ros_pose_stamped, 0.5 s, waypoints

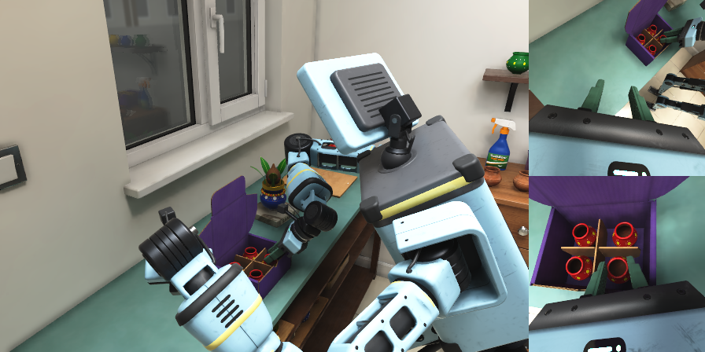R 452 -46 63, 68 -4 -74, -7 -100 -1, 35. L 550 340 262, 19 -62 -76, -96 -29 0, 44. Base. Camera 282 919 752, 18 -90 -40, -98 -19 0
right_pose: {position: {x: 0.4517, y: -0.0456, z: 0.0629}, orientation: {x: 0.931, y: -0.034, z: 0.363, w: 0.008}}
right_gripper: {position: 0.0355}
left_pose: {position: {x: 0.5502, y: 0.3396, z: 0.2619}, orientation: {x: 0.754, y: -0.559, z: 0.278, w: 0.203}}
left_gripper: {position: 0.0444}
base: {forward: 0.0000, left: 0.0000, turn_left: 0.000}

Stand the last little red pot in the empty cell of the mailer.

right_pose: {position: {x: 0.4517, y: -0.0456, z: 0.0569}, orientation: {x: 0.931, y: -0.034, z: 0.362, w: 0.009}}
right_gripper: {position: 0.0455}
left_pose: {position: {x: 0.5502, y: 0.3396, z: 0.2620}, orientation: {x: 0.754, y: -0.559, z: 0.278, w: 0.203}}
base: {forward: -0.0001, left: 0.0000, turn_left: 0.000}
